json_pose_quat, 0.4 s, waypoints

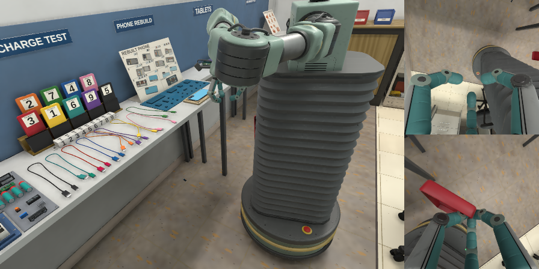R 151 -417 554, 10 -36 -93, -97 -26 0, 0, tips 0 -10 146, 5 3 146, -5 3 146. L 315 266 990, 0 0 -100, 45 -89 0, 36, tips 0 26 133, 23 -13 133, -22 -13 133. Base. Camera 173 971 1310, 27 -80 -54, -96 -27 -8
{"right": {"position": [0.151, -0.417, 0.554], "rotation": [0.115, 0.778, -0.599, 0.152], "gripper": 0.000, "thumb": [0.000, -0.010, 0.146], "index": [0.005, 0.003, 0.146], "middle": [-0.005, 0.003, 0.146]}, "left": {"position": [0.315, 0.266, 0.990], "rotation": [0.000, 0.973, 0.232, 0.001], "gripper": 0.036, "thumb": [0.000, 0.026, 0.133], "index": [0.023, -0.013, 0.133], "middle": [-0.022, -0.013, 0.133]}, "base": [0.000, 0.000, 0.000]}

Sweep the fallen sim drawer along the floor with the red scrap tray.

{"right": {"position": [0.151, -0.416, 0.554], "gripper": 0.025, "thumb": [0.000, 0.012, 0.132], "index": [-0.021, -0.012, 0.124], "middle": [0.023, -0.013, 0.122]}, "left": {"position": [0.315, 0.266, 0.989], "rotation": [0.002, 0.973, 0.232, 0.001], "gripper": 0.037, "thumb": [0.000, 0.027, 0.133], "index": [0.023, -0.014, 0.133]}, "base": [0.005, 0.008, 0.199]}
